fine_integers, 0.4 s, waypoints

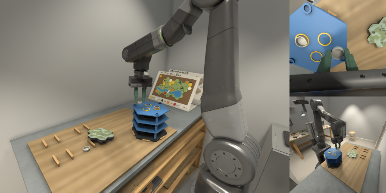R 508 -34 211, 0 1 -100, 35 94 1, 28. Base. Camera -3 402 458, 70 -64 -32, -67 -75 5
50763,-3399,21064,-5565,-30907,-191,2771,0,0,0

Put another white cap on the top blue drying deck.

51016,-10325,19264,-6639,-30710,-75,2420,24,-15,0
